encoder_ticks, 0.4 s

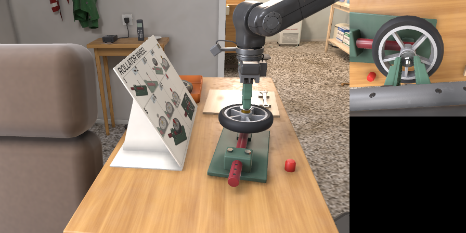R joints -6 44 67 0 68 22, 649 0 126, 0 0 -100, -27 -96 0, 21. Torso joints 427. Camera 952 790 457, -12 -91 -41, -99 15 -4
1975,2554,2810,2045,2825,2299,21,427

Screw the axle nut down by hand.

1975,2556,2807,2047,2830,1737,21,427
